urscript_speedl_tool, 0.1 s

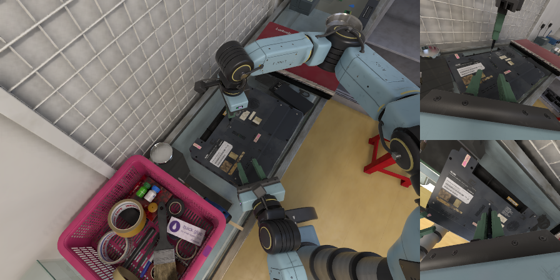R 34 600 378, -1 100 0, -29 0 96, 9. L 78 630 213, -24 34 91, 97 0 25, 34. Camera 734, -4 90 43, 100 5 0

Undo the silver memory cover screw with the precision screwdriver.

speedl(in_tool([-0.006, 0.000, 0.007, 0.03, 0.01, 2.00]), a=5) # right
rq_move(255) # right
speedl(in_tool([0.000, 0.000, 0.000, 0.00, 0.00, 0.00]), a=5) # left
rq_move(175) # left
